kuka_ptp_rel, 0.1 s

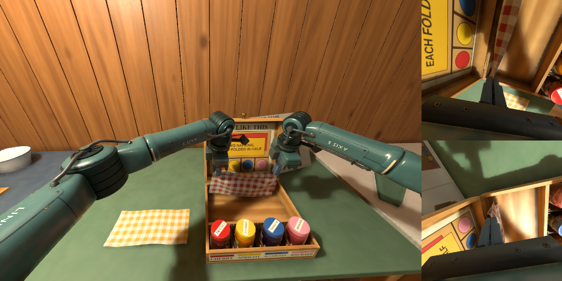R joints 84 46 -78 85 -102 88 -52, 565 -266 150, 20 0 -98, -98 -1 -20, 1. L joints 89 -2 -83 59 -105 90 -30, 568 -48 152, 20 0 -98, -98 0 -20, 2. Torso joints 360. Base. Camera 121 -4 517, 88 -3 -47, -4 -100 0

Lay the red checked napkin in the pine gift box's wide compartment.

R: PTP_REL {A1 -1.36, A2 0.97, A3 -0.39, A4 1.61, A5 -0.05, A6 -0.59, A7 0.74}
R: GRIP(2.6)
L: PTP_REL {A1 -1.33, A2 0.66, A3 -0.54, A4 1.94, A5 -0.11, A6 -0.24, A7 1.39}
L: GRIP(1.8)
